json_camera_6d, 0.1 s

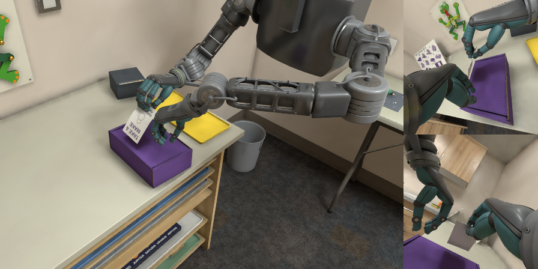R -161 -79 1018, -49 86 -13, -40 -36 -84, 0, tips 15 42 123, 21 53 124, 4 55 123, -12 54 121. L -97 8 987, -13 77 62, 97 23 -8, 8, tips 15 -35 125, 21 -58 125, 4 -58 125, -12 -59 122. Base. Camera 1577, 8 -79 -61
{"right": {"position": [-0.161, -0.079, 1.018], "rotation": [0.773, 0.358, -0.524, -0.404, -0.359, -0.841], "gripper": 0.000, "thumb": [0.015, 0.042, 0.123], "index": [0.021, 0.053, 0.124], "middle": [0.004, 0.055, 0.123], "ring": [-0.012, 0.054, 0.121]}, "left": {"position": [-0.097, 0.008, 0.987], "rotation": [0.201, -0.594, 0.779, 0.970, 0.230, -0.075], "gripper": 0.008, "thumb": [0.015, -0.035, 0.125], "index": [0.021, -0.058, 0.125], "middle": [0.004, -0.058, 0.125], "ring": [-0.012, -0.059, 0.122]}, "base": [0.000, 0.000, 0.000]}

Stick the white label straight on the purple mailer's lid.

{"right": {"position": [-0.160, -0.070, 1.023], "rotation": [0.782, 0.338, -0.523, -0.397, -0.376, -0.837], "gripper": 0.000, "thumb": [0.016, 0.049, 0.121], "index": [0.020, 0.049, 0.123], "middle": [0.004, 0.053, 0.123], "ring": [-0.012, 0.053, 0.120]}, "left": {"position": [-0.101, 0.007, 0.990], "rotation": [0.231, -0.593, 0.772, 0.965, 0.243, -0.103], "gripper": 0.008, "thumb": [0.015, -0.035, 0.125], "index": [0.021, -0.058, 0.125], "middle": [0.004, -0.058, 0.125], "ring": [-0.013, -0.059, 0.122]}, "base": [0.000, 0.000, 0.000]}
